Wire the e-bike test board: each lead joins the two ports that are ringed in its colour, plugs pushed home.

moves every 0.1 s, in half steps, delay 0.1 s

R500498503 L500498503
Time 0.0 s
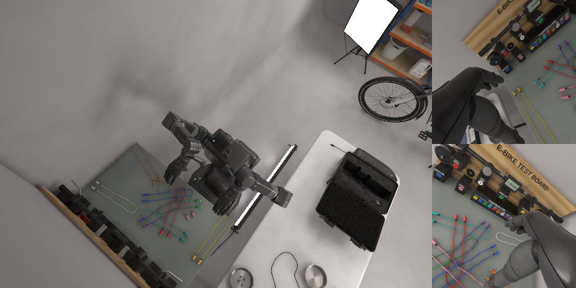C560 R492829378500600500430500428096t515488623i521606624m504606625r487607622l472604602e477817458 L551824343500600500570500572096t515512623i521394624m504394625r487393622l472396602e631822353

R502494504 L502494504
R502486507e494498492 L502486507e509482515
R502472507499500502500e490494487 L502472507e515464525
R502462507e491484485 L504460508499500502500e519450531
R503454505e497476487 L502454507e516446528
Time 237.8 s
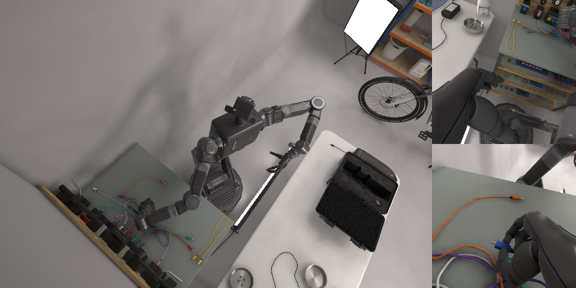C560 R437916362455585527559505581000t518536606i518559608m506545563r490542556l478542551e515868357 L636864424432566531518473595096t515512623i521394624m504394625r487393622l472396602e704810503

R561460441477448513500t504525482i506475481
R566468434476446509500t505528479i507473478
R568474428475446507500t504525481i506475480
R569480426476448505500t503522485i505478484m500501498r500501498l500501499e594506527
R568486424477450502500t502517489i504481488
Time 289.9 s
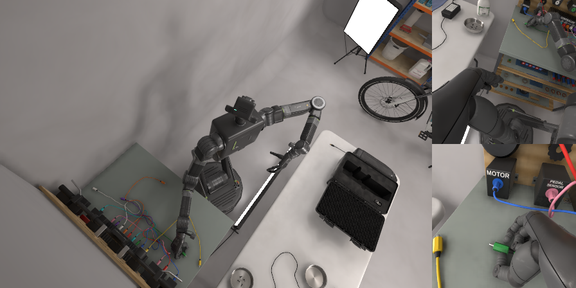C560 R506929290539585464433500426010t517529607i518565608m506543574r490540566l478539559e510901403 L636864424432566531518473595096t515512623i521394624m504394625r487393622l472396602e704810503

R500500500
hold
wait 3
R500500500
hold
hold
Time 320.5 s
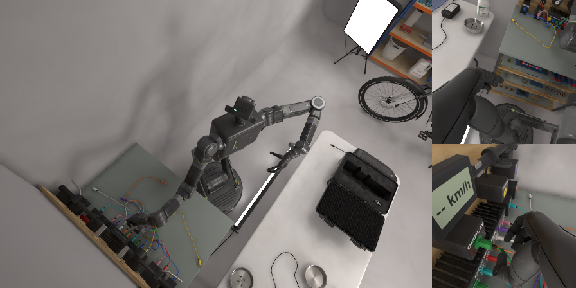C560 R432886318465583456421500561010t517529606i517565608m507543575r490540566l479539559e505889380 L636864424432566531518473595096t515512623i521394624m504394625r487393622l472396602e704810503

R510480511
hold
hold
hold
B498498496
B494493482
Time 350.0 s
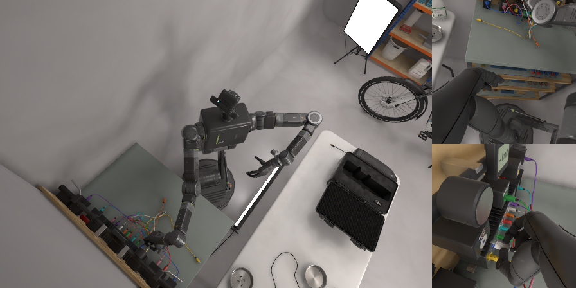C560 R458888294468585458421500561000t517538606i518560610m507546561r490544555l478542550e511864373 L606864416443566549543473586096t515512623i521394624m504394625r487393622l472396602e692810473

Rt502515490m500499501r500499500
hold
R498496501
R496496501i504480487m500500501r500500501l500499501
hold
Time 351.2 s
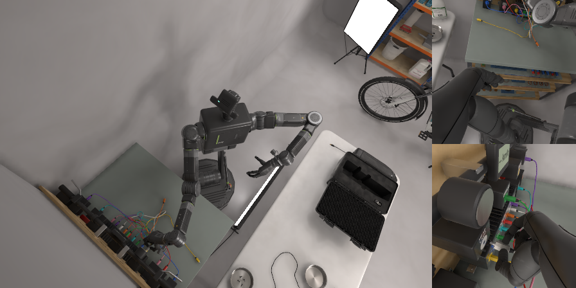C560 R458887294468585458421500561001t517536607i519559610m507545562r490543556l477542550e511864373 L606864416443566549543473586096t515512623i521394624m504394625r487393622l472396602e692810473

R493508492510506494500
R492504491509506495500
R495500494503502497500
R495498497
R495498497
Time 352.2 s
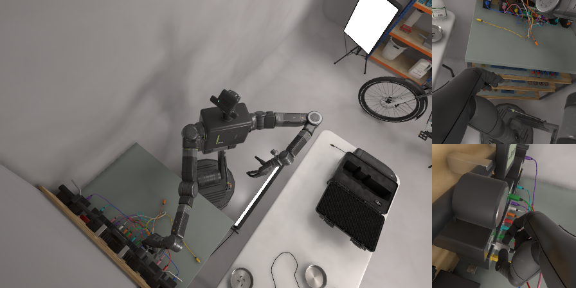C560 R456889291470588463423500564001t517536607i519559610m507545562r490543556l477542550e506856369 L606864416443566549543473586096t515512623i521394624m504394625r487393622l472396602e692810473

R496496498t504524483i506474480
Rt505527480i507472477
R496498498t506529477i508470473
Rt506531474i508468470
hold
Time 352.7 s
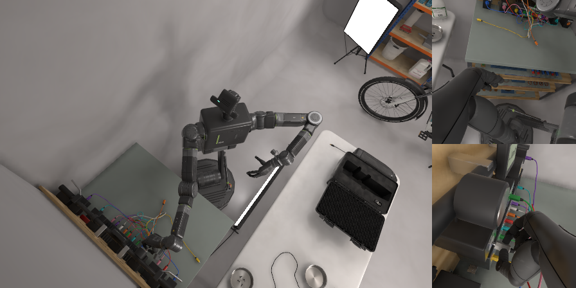C560 R456889291470588463423500564000t517537607i518559610m507545563r490543556l478542550e506855369 L606864416443566549543473586096t515512623i521394624m504394625r487393622l472396602e692810473

R496496498498502501500
R495492497495502504500
R492490494494504505500
R491490489494506505500
R488488486495506504500
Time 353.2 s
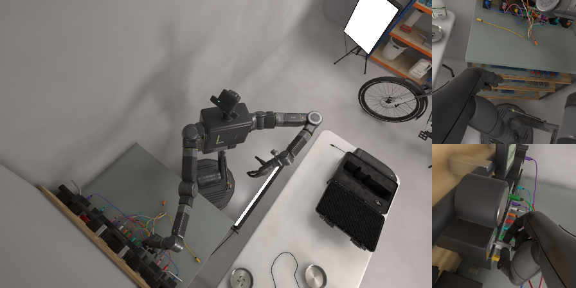C560 R456889290468587462424500564000t515540606i518562610m507545563r490543556l478542550e506855369 L606864416443566549543473586096t515512623i521394624m504394625r487393622l472396602e692810473

R486488483497506503500
R486488483t508526477i509464470
R485488486497502500500
R488490489
R488490489
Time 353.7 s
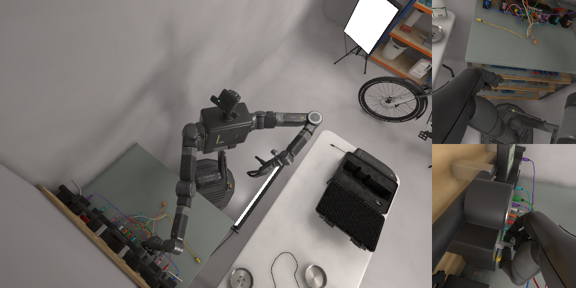C560 R455888288465586463426499568000t514542605i517564610m507545563r490543556l478542550e503846366 L606864416443566549543474586096t515512623i521394624m504394625r487393622l472396602e692810473

R488488489498500501500
hold
hold
hold
hold
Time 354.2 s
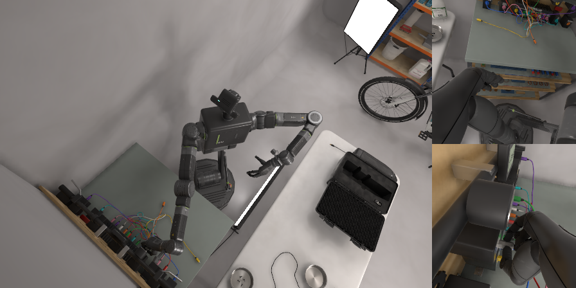C560 R455888288465586463427500569000t513542604i517565610m507545563r490543556l478542550e501842365 L606864416443566549543474586096t515512623i521394624m504394625r487393622l472396602e692810473

R493494495t509522482i509465474m500499501r500500501l500500501
R498496501t506510494i505476486m500499505r500499502
R500498503t505495501i502493495m500497508r500499505l501498505
R501498502t504488502i500501498m500500507r500498505l501497508
R501496502t504488501i500502497m499500508r500499505
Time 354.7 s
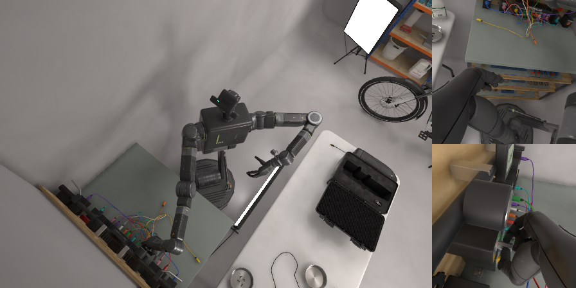C560 R455888288464586462427500568000t516539605i518563609m507543569r490542559l478540554e503847366 L606864416443566549543473586096t515512623i521394624m504394625r487393622l472396602e692810473

R505496503t501490501r500499504
R509492511t500497500m500500502r500499505
R513488518i500499499r500500505
R518484530r500500506
R520482538r500500502
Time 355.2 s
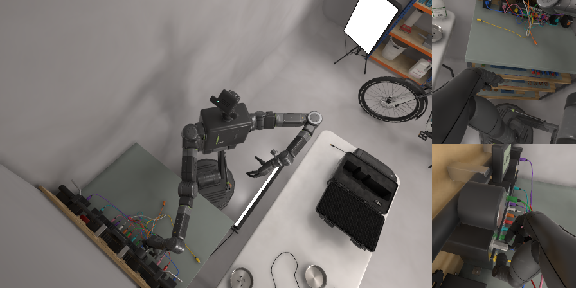C560 R457886290465585462427500568011t518529606i517566607m506544574r490540567l478539559e506852368 L606864415443566549543473586096t515512623i521394624m504394625r487393622l472396602e692810473

R521482545i500499500m500500501r500500499
R519484544i500499501
R512490529r500500498
hold
hold
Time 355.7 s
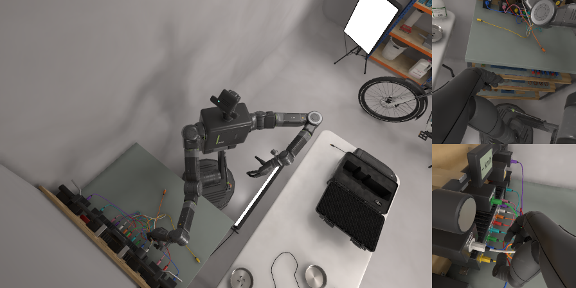C560 R462883299465585462427500568010t518529606i518565608m506543574r490540567l478539559e513864374 L606864416443566549543473586096t515512623i521394624m504394625r487393622l472396602e692810473

hold
hold
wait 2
R498498504
hold
hold
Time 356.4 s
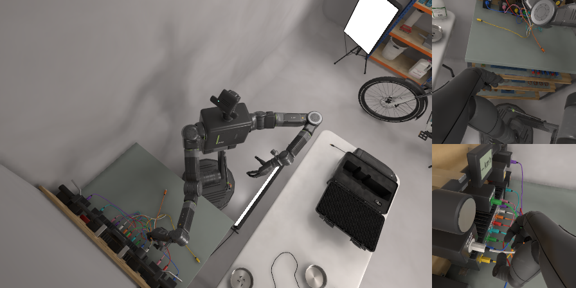C560 R461883299464585462427500568010t518529606i518565608m506543574r490540566l478539559e513864374 L606864416443566549543473586096t515512623i521394624m504394625r487393622l472396602e692810473

hold
R520498511500498500500
R544498520500494500500
R567506519500478500500
R577514510500462500500
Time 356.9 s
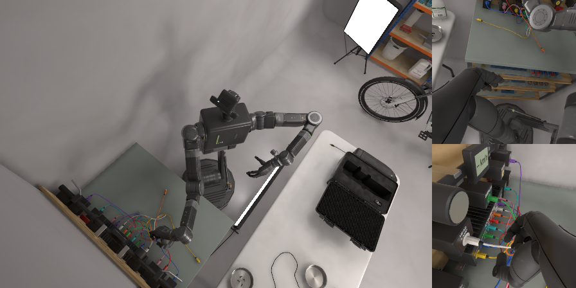C560 R467883301466585461425500566010t518529606i518565608m506543574r490540566l478539559e516867376 L606864416443566549543473586096t515512623i521394624m504394625r487393622l472396602e692810473

R585524500500448500500e526564554
R586528492498444501500e498564552
R588538485497438500500e488560553
R588542479499434498500e475552548
R588544477499430498500e456546541
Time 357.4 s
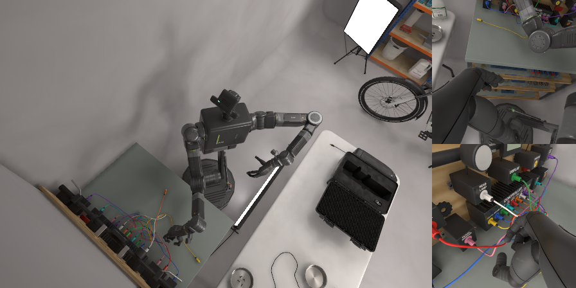C560 R490891299487585449403500523010t518529606i518565608m506543575r490540566l478539559e521882389 L606864416443566549543473586096t515512623i521394624m504394625r487393622l472396602e692810473

R584546475500430500500e434540531
R583550473499430498500e422528523
R579554472499432498500e420516514
R570556474500436497500e438508511
R560558477500442497500e459508511
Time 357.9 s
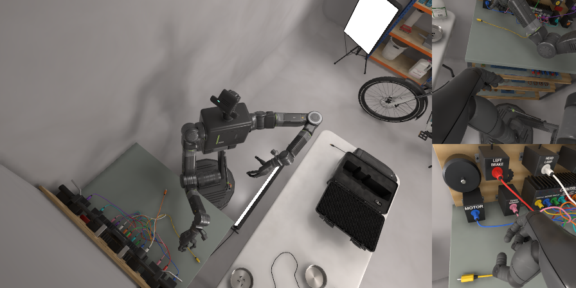C560 R514904292518585451407499464010t518529606i518565608m506543575r490540566l478539559e506890396 L606864416443566549543473586096t515512623i521394624m504394625r487393622l472396602e692810473

R547552481499450498500
R534548484499458498500
R519540489499474498500
R508532493499488498500
R500518497
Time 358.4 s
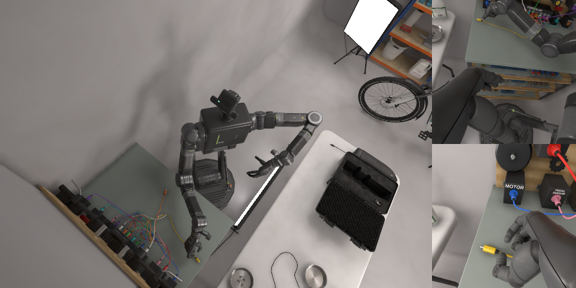C560 R525917289535585460425500434010t518529606i518565608m506543575r490540566l478539559e499892398 L606864416443566549543473586096t515512623i521394624m504394625r487393622l472396602e692810473

hold
R497498500500500500500
R498496501
hold
R499502496
R503510485
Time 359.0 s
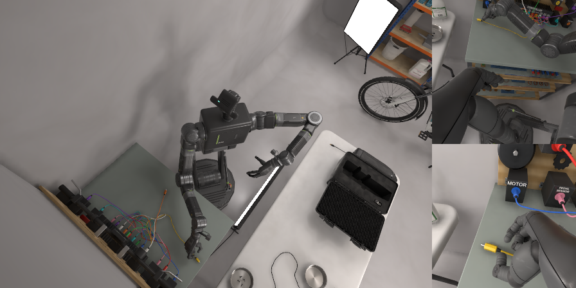C560 R525918289535585461426500433010t518529606i518565608m506543575r490540566l478539559e499892398 L606864416443566549543473586096t515512623i521394624m504394625r487393622l472396602e692810473

R507520475500498500500
R509528471
R507534475500498500500
R505532485
R500528494
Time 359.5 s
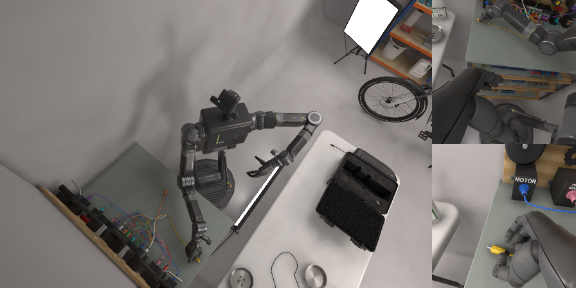C560 R527924283536585461427500432010t518529606i518565608m506543575r490540566l478539559e502889394 L606864416443566549543473586096t515512623i521394624m504394625r487393622l472396602e692810473

R500520500
R498510501
hold
hold
hold
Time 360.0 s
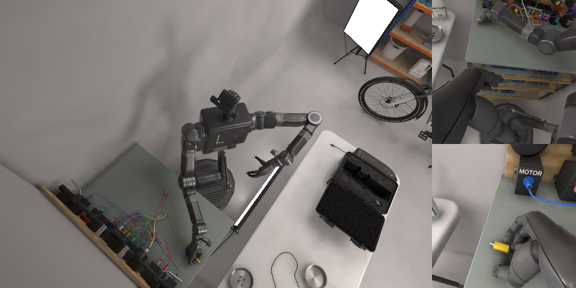C560 R527929282536585461427500432010t518529606i518565608m506543575r490540566l478539559e504888393 L606864416443566549543473586096t515512623i521394624m504394625r487393622l472396602e692810473

Rt500505500i501495500
hold
Ri501495500
Rt500502500i500495500
R498500501t500502498i500495497m500500499
Rt502515491i503484489m500500497r500500497l501501498
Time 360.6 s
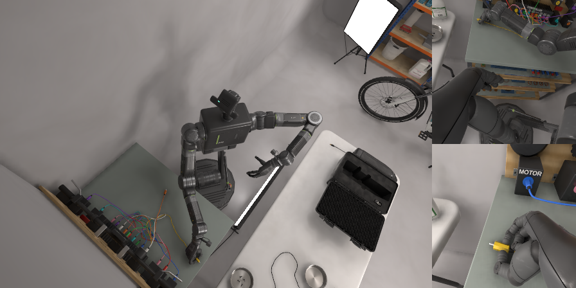C560 R527929282536585461427500432003t518533607i518559609m506544575r490540566l478539559e504888393 L606864416443566549543473586096t515512623i521394624m504394625r487393622l472396602e692810473

Rt504526482i506476480
Rt504530479i507472477m500500497r500500497l501501497
Rm500500497r500500497
Rt505529478i507471476m500500497r500500497l500500498
Rt505528478m500500497r500500497l500500498
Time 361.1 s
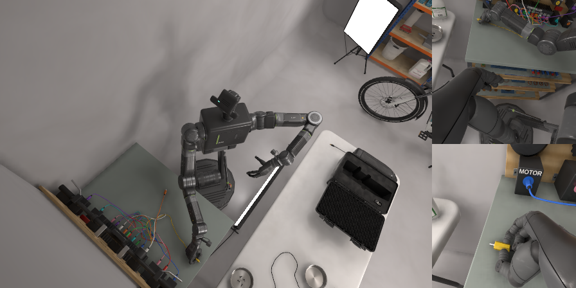C560 R527929282536585461427500432000t517536606i518559608m507544570r490540562l479540556e504888393 L606864416443566549543473586096t515512623i521394624m504394625r487393622l472396602e692810473

Ri508470475m500500497r500500497l500500498
hold
R497496503i508470474m500500497r500501497l500501498
R497484503
R495470504m500500497l500501498
R489450512500504500500m500501498r499501498
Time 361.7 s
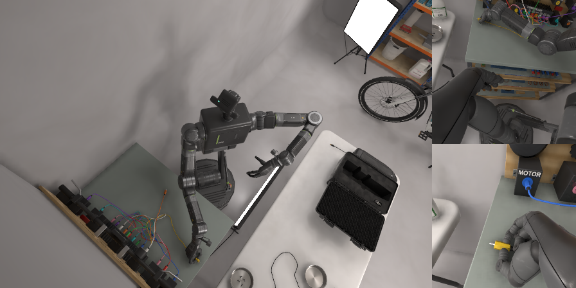C560 R527927282536585461427500432000t517537605i518559608m507544565r490541558l478541552e503889394 L606864416443566549543473586096t515512623i521394624m504394625r487393622l472396602e692810473

R481436524500510500500e481508511
R467426539500518500500
R457424551500524500500
R447426561500528500500
R441432567500532500500
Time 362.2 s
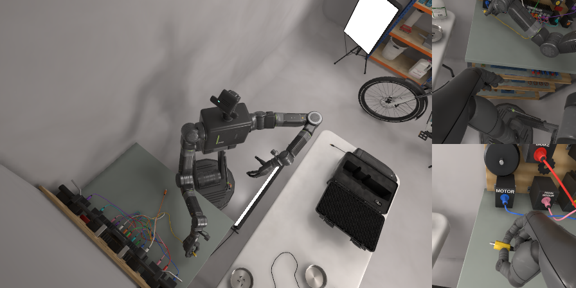C560 R520911291530585456418500443000t517537605i518559608m507545563r490542556l478541551e499891397 L606864416443566549543473586096t515512623i521394624m504394625r487393622l472396602e692810473

R437440568500536500500
R433446566500538500500
R432454565502540499500
R429460564502540499500e488506513
R426464564500540500500
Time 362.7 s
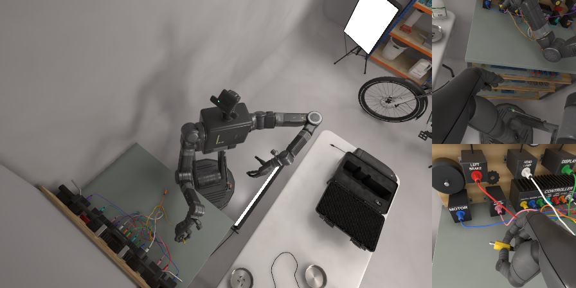C560 R503897307516585449404501472000t517537605i518559608m507545563r490542556l478541551e497895404 L606864416443566549543473586096t515512623i521394624m504394625r487393622l472396602e692810473

R422468562501540502500
R422472560501540502500
R421472555500540500500e509504508
R418476555500540500500e511504506
R415480555500540500500e514504504
